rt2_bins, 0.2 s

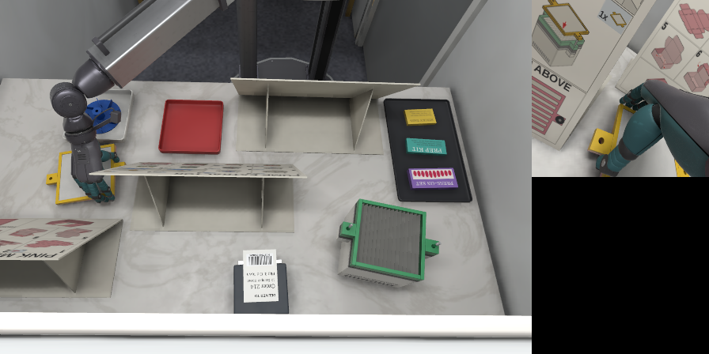R 659 -531 35, -3 13 -99, 100 -4 -3, 93, tips 15 -10 121, 21 97 121, 4 100 123, -12 103 119, -28 93 103. Base. Camera 1035 -166 902, -40 4 -92, 3 100 3

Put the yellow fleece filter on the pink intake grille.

0 129 128 143 128 128 128 0 127 124 126 128 133 125 128 130 126 128 130 126 128 135 124 128 128 128
